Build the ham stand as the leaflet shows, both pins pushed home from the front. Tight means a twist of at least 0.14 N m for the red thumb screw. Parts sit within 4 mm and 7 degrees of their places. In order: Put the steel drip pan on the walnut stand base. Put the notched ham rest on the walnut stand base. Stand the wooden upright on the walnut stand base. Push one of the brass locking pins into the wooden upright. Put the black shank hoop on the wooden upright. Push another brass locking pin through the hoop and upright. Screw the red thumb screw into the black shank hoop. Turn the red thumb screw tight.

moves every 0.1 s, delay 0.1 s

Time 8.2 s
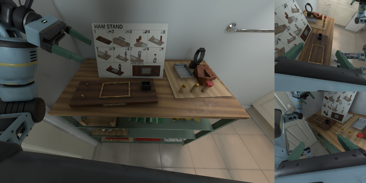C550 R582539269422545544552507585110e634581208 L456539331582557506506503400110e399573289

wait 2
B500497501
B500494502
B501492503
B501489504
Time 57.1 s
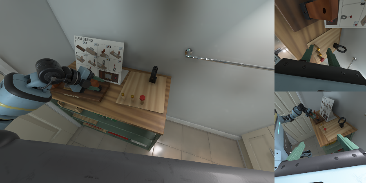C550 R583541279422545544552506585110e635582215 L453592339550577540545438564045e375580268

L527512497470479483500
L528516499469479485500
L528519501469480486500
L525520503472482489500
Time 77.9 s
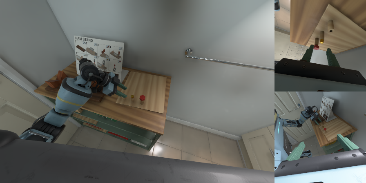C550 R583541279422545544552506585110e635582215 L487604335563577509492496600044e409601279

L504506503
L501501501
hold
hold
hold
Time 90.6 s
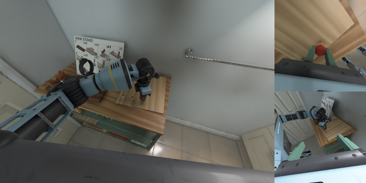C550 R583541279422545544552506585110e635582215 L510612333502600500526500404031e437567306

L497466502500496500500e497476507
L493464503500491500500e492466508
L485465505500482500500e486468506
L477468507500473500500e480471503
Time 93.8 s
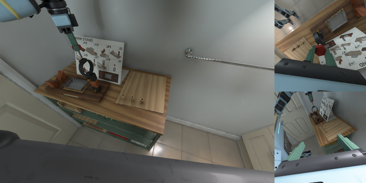C550 R583541279422545544552506585110e635582215 L431550359501600500454500589031e394517294

L500501499
L500502499
L500504499500500501500
L500505499
L500506499
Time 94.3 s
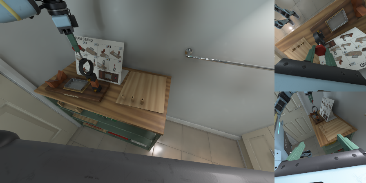C550 R583541279422545544552506585110e635582215 L431551358501600500454500589031e394517294

L500506499
L500508499
L500510500
L500512500
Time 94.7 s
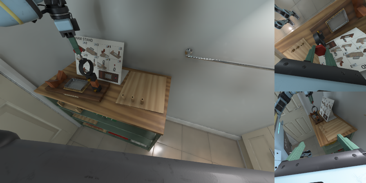C550 R583541279422545544552506585110e635582215 L431554358500600500454500589031e393518293

L500512500
L500511500
L500509500
L500506500
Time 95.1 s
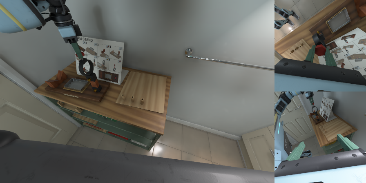C550 R583541279422545544552506585110e635582215 L431560358500600500454500589031e391521293

L500503500
hold
L500500500
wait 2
L500500500499523500500
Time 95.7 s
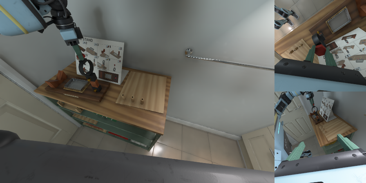C550 R583541279422545544552506585110e635582215 L431561358500600500454500589031e391521293

L500500500499547500500
L501500500500555500500
L500500499499556499500e500500500
L500500499499556499500
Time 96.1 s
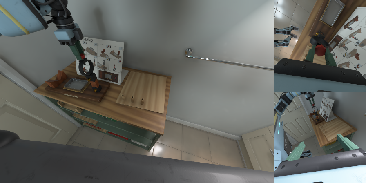C550 R583541279422545544552506585110e635582215 L431561358500600500508500600031e391523294

L500501499499556499500
L500500499499556499500
L500500499499555499500
L500500499499555500500
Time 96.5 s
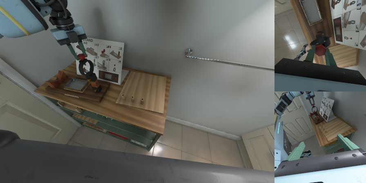C550 R583541279422545544552507585110e635582215 L431561358501600500586499551031e391524294

L500500499498556500500
L500500499498556499500e501501501
L500501499498556499500
L500500499499556500500
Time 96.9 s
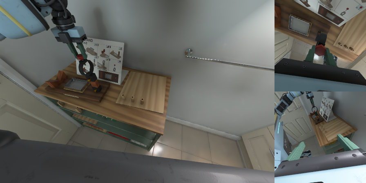C550 R583541279422545544552507585110e635582215 L431561358501600500598499479031e391525294

L500500499499556500500
L500500499498556499500
L499500499498556499500e502499502
L499501499498555500500
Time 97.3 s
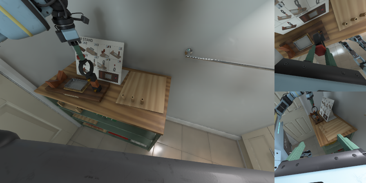C550 R583541279422545544552506585110e635582215 L431561358501600499539499408031e392526295

L500500499498555500500
L500500499498556500500
L499501500498556499500
L499501499498556499500
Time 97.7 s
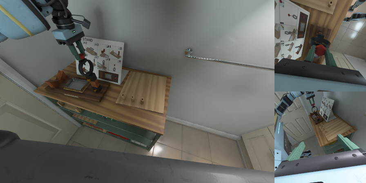C550 R583541279422545544552506585110e635581215 L431561358500600499467499406031e392526295

L500500499498556500500e502499501
L500501499498556500500
L500501500498556500500
L500501499499556500500
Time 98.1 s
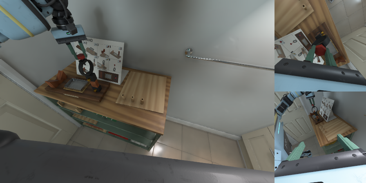C550 R583541279422544544552506585110e635582215 L431561358500600500407500463031e392527295

L500501499499552500500
L499500500499532500500
hold
L500500499499502501500
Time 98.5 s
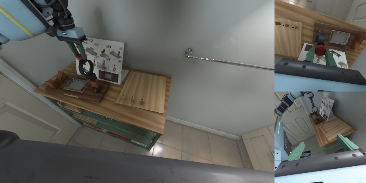C550 R583541279422545544552507585110e635582215 L431561358500600500405500532031e392528295

hold
hold
L499501500499500500515
hold
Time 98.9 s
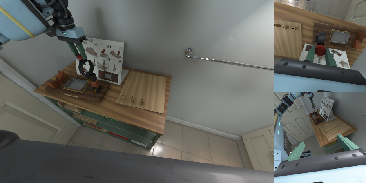C550 R583541279422545544552507585110e635582215 L431561358500600500406500533031e392528295

L500500500
hold
L500500500500496501500
L500500500500475501500e501496500
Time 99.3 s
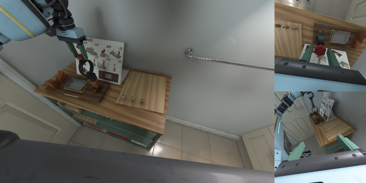C550 R583541279422545544552506585110e635582215 L431561358500600499405500532046e392528295

L500500500500454501500
L500499500501445501500
L500500500501443501500
L500500500501443500500
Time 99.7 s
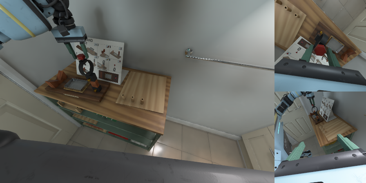C550 R583541279422545544552506585110e635582215 L431561358499600499403499476046e392527295

L500500499501443500500e498496498
L500500499500443501500
L500499500500443501500
L500501500501443501500
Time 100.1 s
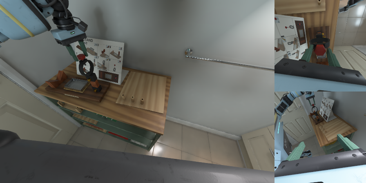C550 R583541279422544544552506585110e635582215 L431562358500600498466498406046e392526295

L500500500501442501500
L500500500501442500500
L501500500501443500500e498496499
L500500500500443501500
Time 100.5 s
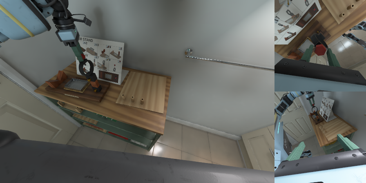C550 R583541279422545544552507585110e635582215 L431562358501600499541498409046e392526295

L500499500500443501500
L500500500501443501500
L500501500501443501500
L500500500500443501500
